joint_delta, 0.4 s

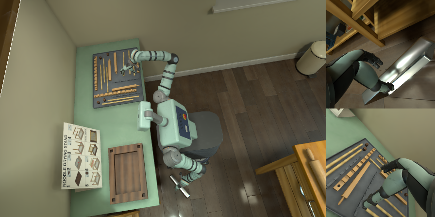R joints 101 147 -38 115 155 -94 41, 408 -417 985, 0 0 -100, 100 0 0, 81, tips 13 -10 103, 18 89 104, 3 90 105. L joints -18 13 1 77 -21 -11 67, 118 377 207, -17 -12 -98, -81 -55 21, 54, tips 12 -6 105, 18 -73 105, 3 -72 105. Torso joints 10. Base. Camera 154 515 2300, 2 -42 -91, -99 10 -6

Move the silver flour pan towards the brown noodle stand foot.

Rt500500500i500500500 L539479530429469545485501t500500500i500500500m500500500
